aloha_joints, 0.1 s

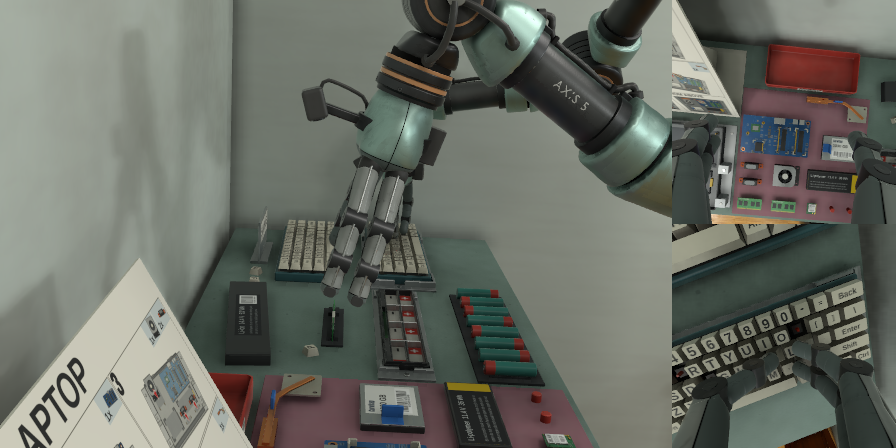R joints 4 40 70 33 -80 97, 404 -557 849, -4 -12 -99, -32 -94 13, 13, tips 0 -14 144, 12 16 147, -12 16 147. L joints 17 0 108 0 -107 90, 539 241 1037, 31 0 -95, 0 -100 0, 126, tips 0 75 145, 12 -74 147, -12 -74 147. Torso joints 853. Base. Camera 577 953 1255, -4 -97 -26, -100 3 5
[0.292, -0.003, 1.889, -0.006, -1.865, 1.569, 1.00, 0.000, 0.075, 0.145, 0.012, -0.074, 0.147, -0.012, -0.074, 0.147, 0.078, 0.700, 1.222, 0.584, -1.392, 1.699, 0.10, 0.000, -0.014, 0.144, 0.012, 0.016, 0.147, -0.012, 0.016, 0.147, 0.853, 0.000, 0.000, 0.000]

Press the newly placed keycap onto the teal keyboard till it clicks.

[0.297, -0.012, 1.887, -0.017, -1.868, 1.565, 1.00, 0.000, 0.075, 0.145, 0.012, -0.074, 0.147, -0.012, -0.074, 0.147, 0.077, 0.698, 1.212, 0.575, -1.391, 1.699, 0.17, 0.000, -0.023, 0.149, 0.012, 0.016, 0.146, -0.012, 0.015, 0.147, 0.852, 0.000, 0.000, 0.000]
